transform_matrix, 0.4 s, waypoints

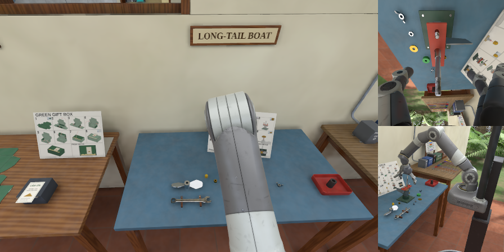R 654 -160 197, 4 -42 -91, 100 -3 6, 132, tips 0 -80 176, 30 124 158, 0 76 178, -30 124 157. Base. Camera 26 155 927, 78 -2 -63, -3 -100 0
matrix: 0.055 0.998 0.043 0.654 0.907 -0.032 -0.420 -0.160 -0.418 0.063 -0.906 0.197; gripper: 0.132; thumb: 0.000 -0.080 0.176; index: 0.030 0.124 0.158; middle: 0.000 0.076 0.178; ring: -0.030 0.124 0.157
base: 0.000 0.000 0.000

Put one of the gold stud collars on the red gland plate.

matrix: 0.133 0.990 0.043 0.667 0.958 -0.117 -0.262 -0.204 -0.254 0.076 -0.964 0.180; gripper: 0.105; thumb: 0.000 -0.069 0.176; index: 0.030 0.126 0.156; middle: 0.000 0.056 0.178
